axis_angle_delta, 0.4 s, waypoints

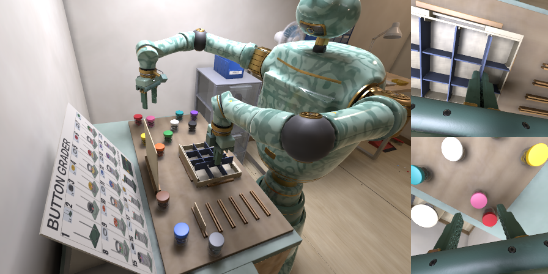R 515 -401 131, 0 0 -100, 76 65 0, 58. L 385 -20 67, 0 0 -100, 7 100 0, 2. Base. Camera 729 470 552, -42 -72 -55, -89 45 9

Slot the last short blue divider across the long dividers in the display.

right position: 0.0 0.0 0.0
left position: 0.0 0.0 -1.6; rotation: -0.29 -0.42 -0.86 0.1; gripper: 0.4
base: 0.0 0.0 0.0
